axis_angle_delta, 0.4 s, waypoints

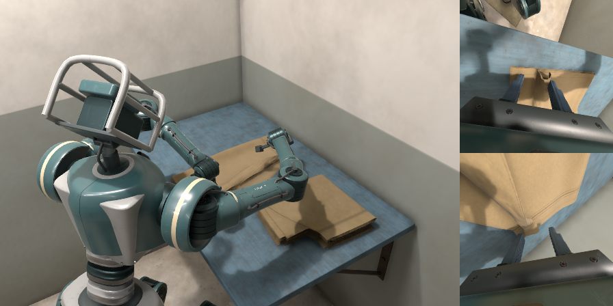R 731 -189 45, 69 13 -71, 44 70 56, 50. L 315 -42 39, 21 34 -92, 49 77 40, 50. Base. Camera -509 -642 917, 72 41 -56, 46 -88 -5

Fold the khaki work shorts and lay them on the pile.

right position: -0.3 -0.6 0.8; rotation: -0.75 0.66 -0.03 0.5; gripper: 5.6
left position: -0.5 -0.7 0.4; rotation: -0.58 -0.39 -0.71 0.6; gripper: 5.6
base: 0.0 0.0 0.0
